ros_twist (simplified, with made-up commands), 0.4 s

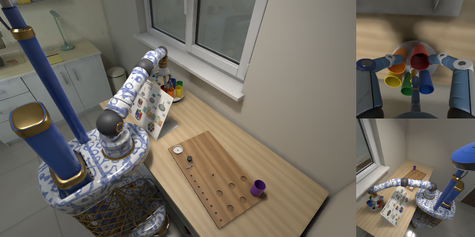R 590 352 882, -1 -4 -100, 43 90 -4, 59, tips 0 -37 140, 32 19 139, -33 19 139. Base. Camera -59 -617 1675, 45 55 -70, 78 -63 0

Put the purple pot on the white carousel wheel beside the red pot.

twist: {linear: {x: -0.014, y: -0.219, z: 0.039}, angular: {x: -0.04, y: -0.07, z: -0.35}}
gripper: {position: 0.064}
thumb: {thumb_x: 0.000, thumb_y: 0.000, thumb_z: 0.000}
index: {index_x: 0.000, index_y: 0.000, index_z: 0.000}
middle: {middle_x: 0.000, middle_y: 0.000, middle_z: 0.000}
cmd_vel: {linear: {x: 0.000, y: 0.000}, angular: {z: 0.000}}
